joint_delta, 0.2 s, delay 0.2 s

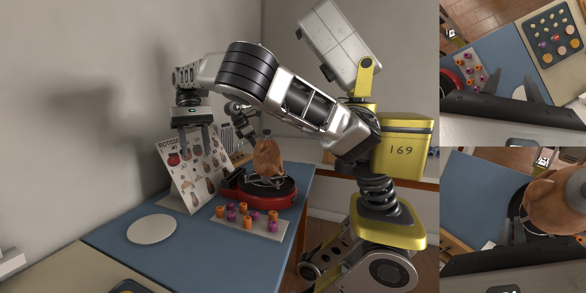R joints 115 11 -119 81 -49 101 22, 397 -94 195, -40 -30 -87, -60 80 0, 7. L joints 132 49 -123 90 -66 115 -5, 394 344 289, -32 25 -91, 62 78 0, 48. Torso joints 380. Base. Camera 63 768 435, 51 -83 -24, -86 -51 -3

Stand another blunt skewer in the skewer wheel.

R502497502493502505498513 B500500500
